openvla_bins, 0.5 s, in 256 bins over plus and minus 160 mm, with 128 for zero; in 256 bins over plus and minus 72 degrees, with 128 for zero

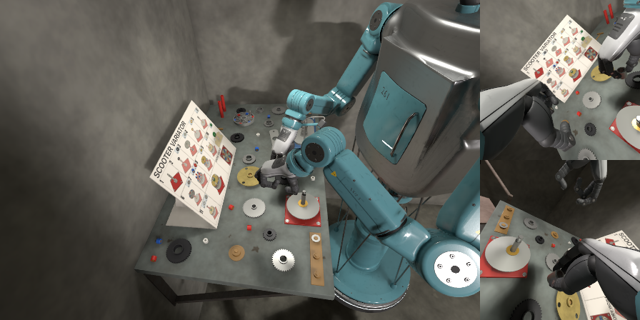R 149 19 861, 9 74 67, -71 52 -48, 13, tips 14 32 124, 20 60 126, 3 61 125. L 102 81 675, 12 72 69, 90 21 -38, 26, tips 16 -18 107, 16 -75 107, 6 -44 74. Base. Camera 757, -12 -72 -69

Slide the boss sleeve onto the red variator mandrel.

166 165 66 128 123 123 1 128 128 128 128 128 128 128 128 128 128 128 128 128 128 128 69 128 128 128 128 128 128 128 128 128 128 128 128
